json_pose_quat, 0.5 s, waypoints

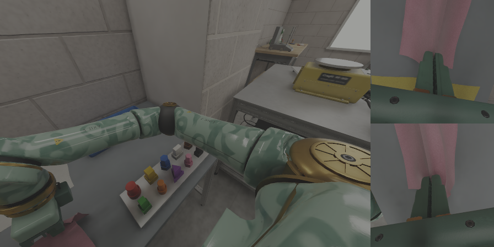R 437 102 97, 0 22 -97, 100 1 0, 2. L 439 289 96, -1 -23 -97, -100 1 1, 2. Base. Camera 182 -60 460, 55 -54 -63, -70 -71 0
{"right": {"position": [0.437, 0.102, 0.097], "rotation": [0.081, -0.701, -0.704, -0.078], "gripper": 0.002}, "left": {"position": [0.439, 0.289, 0.096], "rotation": [0.083, 0.700, -0.705, 0.078], "gripper": 0.002}, "base": [0.000, 0.000, 0.000]}

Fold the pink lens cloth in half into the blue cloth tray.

{"right": {"position": [0.443, 0.101, 0.148], "rotation": [0.079, -0.702, -0.704, -0.075], "gripper": 0.000}, "left": {"position": [0.445, 0.290, 0.148], "rotation": [0.081, 0.700, -0.706, 0.075], "gripper": 0.000}}
